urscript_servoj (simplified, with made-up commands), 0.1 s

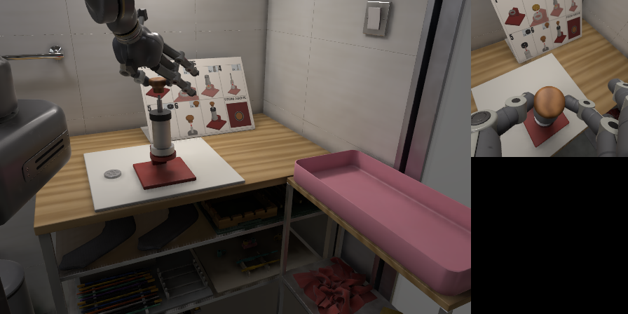R joints -36 31 -54 133 129 31 -45, 621 -123 290, 69 -15 -71, -16 -99 5, 40, tips 0 -33 175, 30 94 177, 0 30 177, -30 95 176. Torso joints 882. Base. Camera -340 -330 497, 92 0 -40, 1 -100 2
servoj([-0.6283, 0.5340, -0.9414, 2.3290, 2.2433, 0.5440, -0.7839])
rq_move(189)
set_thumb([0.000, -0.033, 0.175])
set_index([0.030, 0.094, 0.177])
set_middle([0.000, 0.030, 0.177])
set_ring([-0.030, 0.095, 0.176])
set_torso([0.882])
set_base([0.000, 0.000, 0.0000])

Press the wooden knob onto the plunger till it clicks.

servoj([-0.6259, 0.5532, -0.9390, 2.3298, 2.2520, 0.5628, -0.7926])
rq_move(214)
set_thumb([0.000, -0.001, 0.163])
set_middle([0.000, -0.015, 0.155])
set_base([0.000, 0.000, -0.0001])
